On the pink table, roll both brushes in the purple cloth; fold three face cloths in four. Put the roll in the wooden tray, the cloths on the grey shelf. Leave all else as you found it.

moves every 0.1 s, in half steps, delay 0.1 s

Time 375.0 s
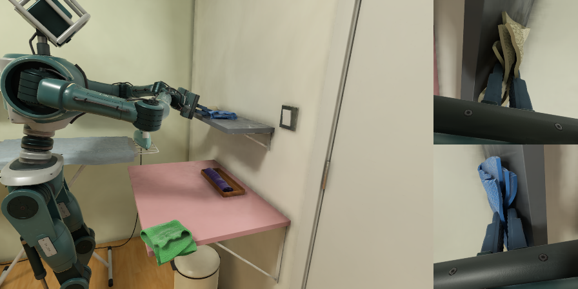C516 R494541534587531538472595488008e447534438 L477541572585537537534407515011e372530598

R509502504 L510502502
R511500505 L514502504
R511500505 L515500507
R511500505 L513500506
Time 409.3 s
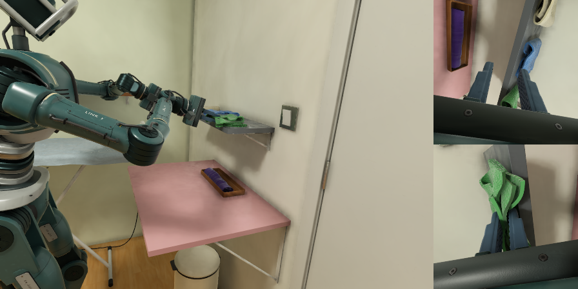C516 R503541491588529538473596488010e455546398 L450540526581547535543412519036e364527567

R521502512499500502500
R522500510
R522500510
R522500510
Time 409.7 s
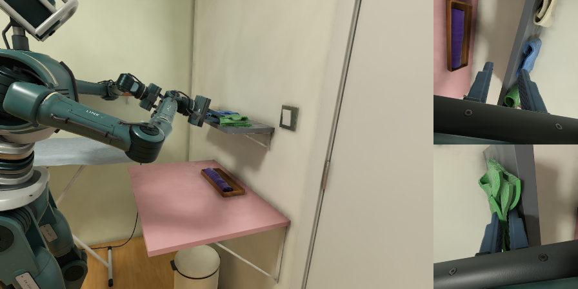C516 R508541494587530538472595488010e455545401 L450540526581547535543412519036e364527567

R522500510e502488510
R521500512
R519502511
R515502507499500502500
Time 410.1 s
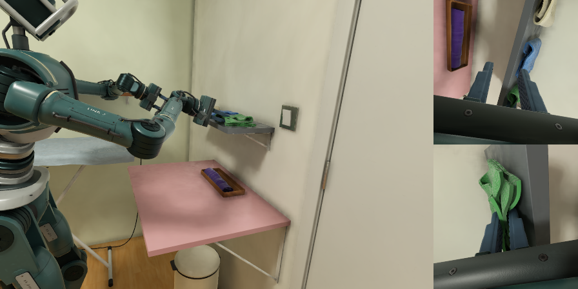C516 R513541496587530538472595488010e455543403 L450540526581547535543412519036e364527567

R509500504
hold
hold
hold
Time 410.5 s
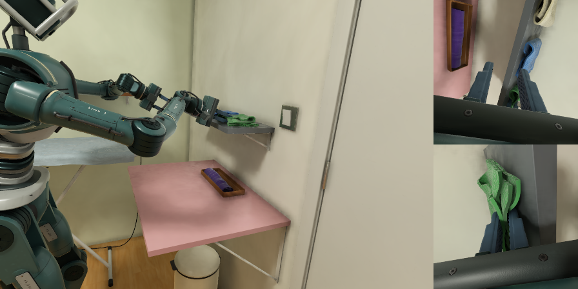C516 R515541497587531538472595488010e455543404 L450540526581547535543412519036e364527567

hold
hold
R501500498
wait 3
R502496501500500500508
R502492501500500500517
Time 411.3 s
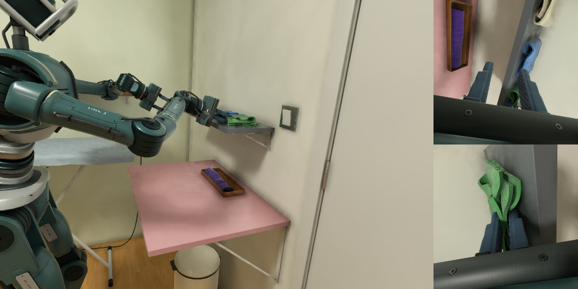C516 R515541497587531538472595488015e455543404 L450540526581547535543412519036e364527567

R504490502
R504492502500500500512
R502492501
R502494501
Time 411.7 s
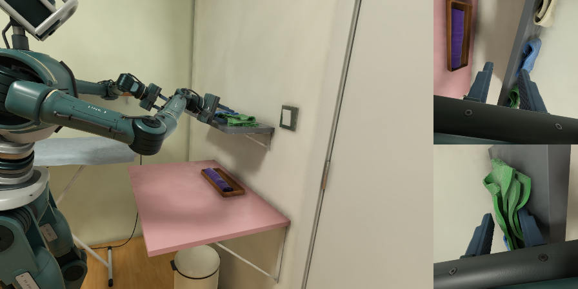C516 R515539497587531538472595488035e455542404 L450540526581547535543412519036e364527567

hold
hold
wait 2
R495500498
R485500493
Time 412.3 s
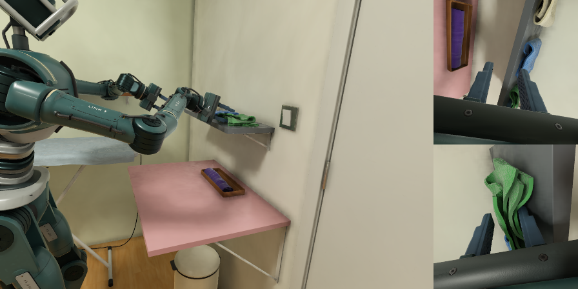C516 R515538497587531538472595488035e456541404 L450540526581547535543412519036e364527567

R478500490
R473500488
R470500489
R471500487
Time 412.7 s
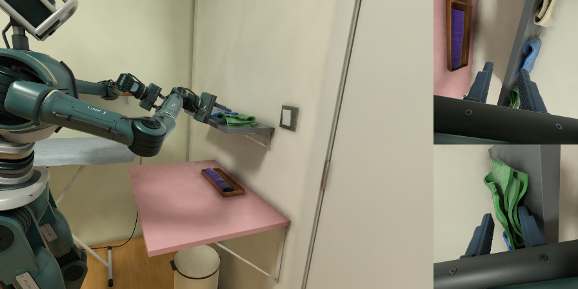C516 R510538495587531538472595488035e456543402 L450540526581547535543412519036e364527567

R471500487
R471500487
R471500487
R471500487
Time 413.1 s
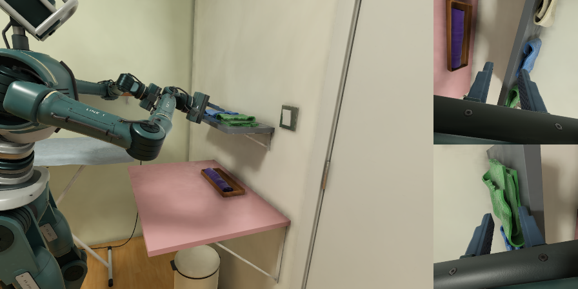C516 R504538492587531538472595488035e455545399 L450540526581547535543412519036e364527567

R473500488
R473500488
R476500489
R483500494
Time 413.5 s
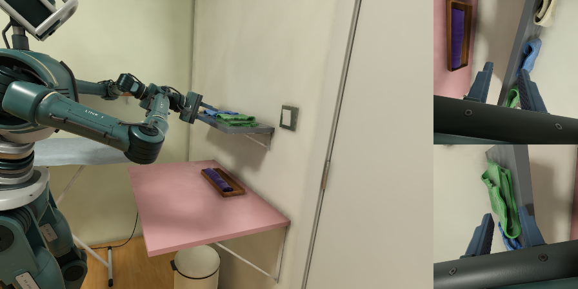C516 R498538489587531538472595488035e455546397 L450540526581547535543412519036e364527567

Re502498496
R498500499
hold
hold
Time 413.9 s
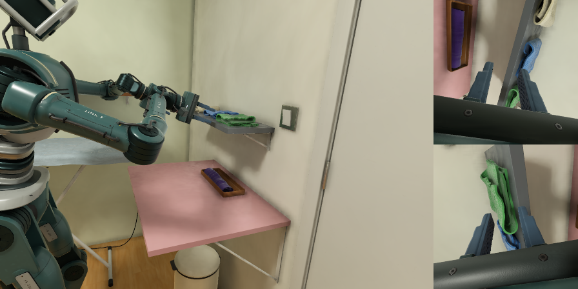C516 R496538489587531538472595487035e455545397 L450540526581547535543412519036e364527567

R506488501498500504496
R514472504496500509487
R524460506493500515500
R532458508491500520490
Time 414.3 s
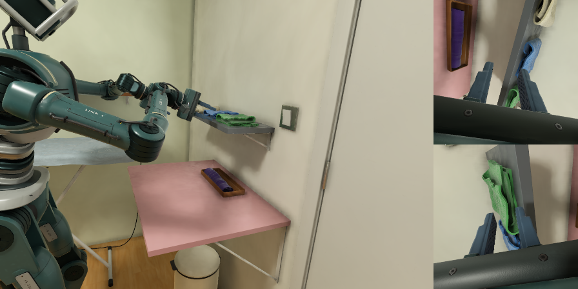C516 R498534489586536537467593485022e456541399 L450540526581547535543412519036e364527567

R541468512491500520500
R546482514491500520495
R553494515492500518500
R558496517494500519492
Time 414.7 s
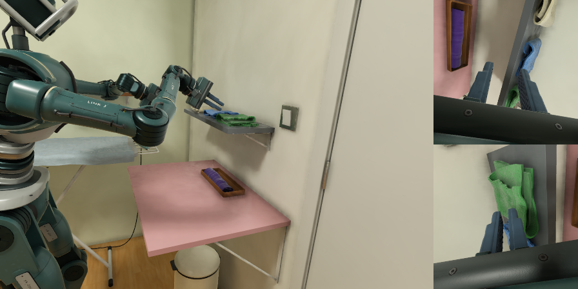C516 R507529492579551534454586479008e457533406 L450540526581547535543412519036e364527567

R561500516494500519500
R561504516493500516500
R557514515493500516500
R551526510493500515500
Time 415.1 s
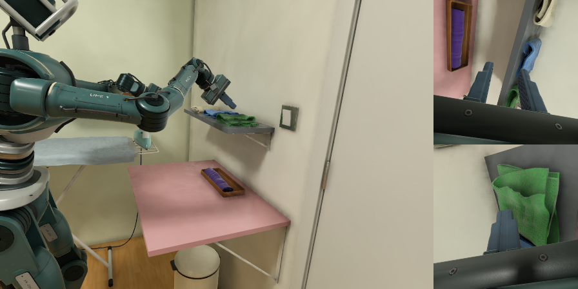C516 R520529496571563531442578475000e456525416 L450540526581547535543412519036e364527567

R540534505495500511500
R527536499495500506500
R517530497
R513526495
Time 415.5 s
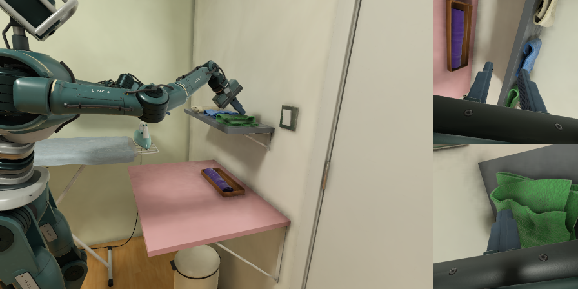C516 R528536496566570529436572472000e454524420 L450540526581547535543412519036e364527567

R511522496
R509518495
R509514495
R507512494
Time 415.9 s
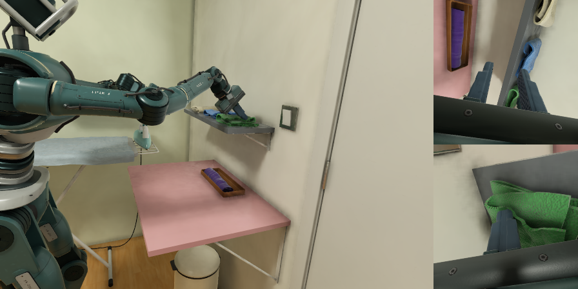C516 R530540496566569529437572472000e454525420 L450540526581547535543412519036e364527567

hold
R503506497
hold
hold
R501490498
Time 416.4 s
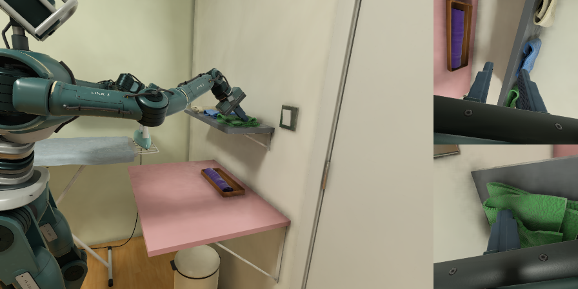C516 R530541495566569529437572472000e454526419 L450540526581547535543412519036e364527567

R499472497499502502510
R490454493500502500507
R475444491502500496507
R461448485502500495500
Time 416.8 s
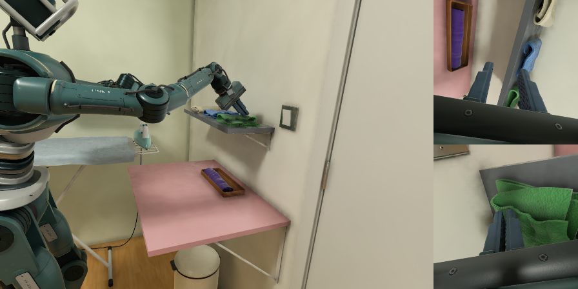C516 R528532494567568529437573473007e455523418 L450540526581547535543412519036e364527567

R449460481502500495512e514504458
R443478481502500495500
R441490480502500495509
R441498480502500495500
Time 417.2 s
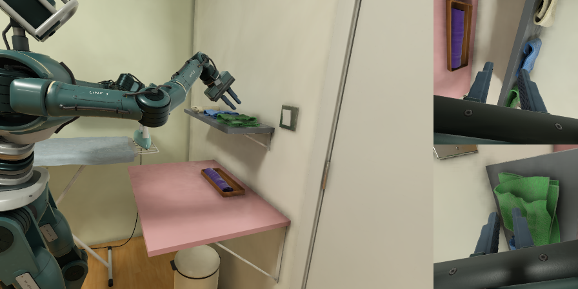C516 R516526490570565530441576474028e458526409 L450540526581547535543412519036e364528567

R439498479503500493509
R437498478503500493500
R435500479503500493509
R431500478503500493500
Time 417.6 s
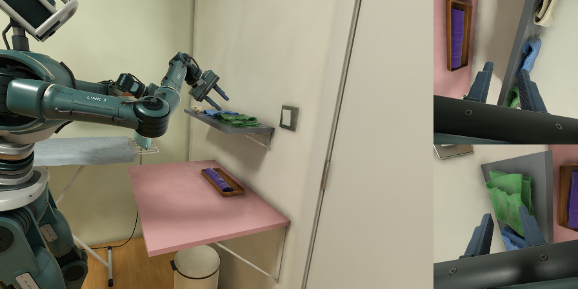C516 R503526485574560532445580476045e459531402 L450540526581547535543412519036e364528567

R431500478502500495504
R443498481502500496500
R458500486502500496500
R478502495
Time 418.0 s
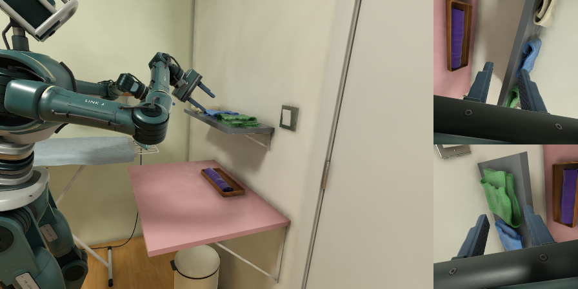C516 R490526480576556533449583478049e459533398 L450540526581547535543412519036e364528567

R494502499
hold
hold
hold
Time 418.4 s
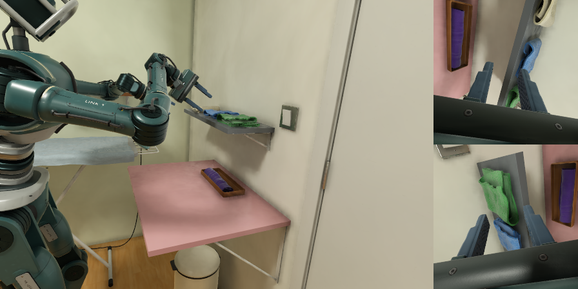C516 R490526480576556533449583478049e459534398 L450540526581547535543412519036e364528567

hold
hold
hold
hold
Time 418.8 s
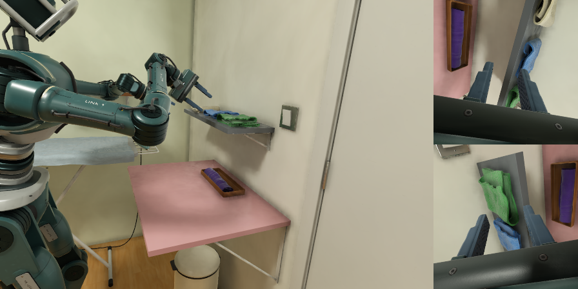C516 R490526480576556533449583478049e459534398 L450540526581547535543412519036e364528567

done
